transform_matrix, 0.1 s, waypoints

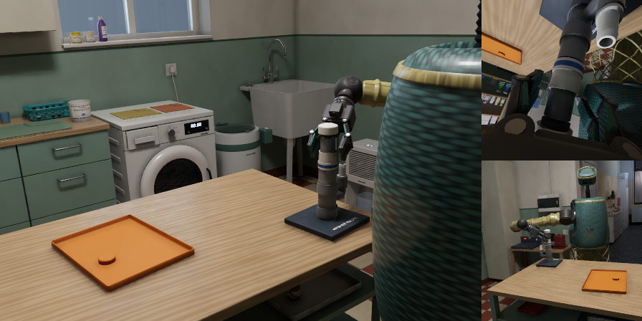R 452 -355 216, -7 82 -56, -100 -9 0, 74. Base. Camera -34 770 561, 54 -79 -29, -83 -55 -4
matrix: 0.051 -0.996 -0.071 0.452 -0.560 -0.087 0.824 -0.355 -0.827 -0.002 -0.562 0.216; gripper: 0.074
base: 0.000 0.000 0.000

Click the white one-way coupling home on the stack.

matrix: 0.054 -0.996 -0.069 0.449 -0.554 -0.087 0.828 -0.352 -0.831 -0.007 -0.557 0.214; gripper: 0.035
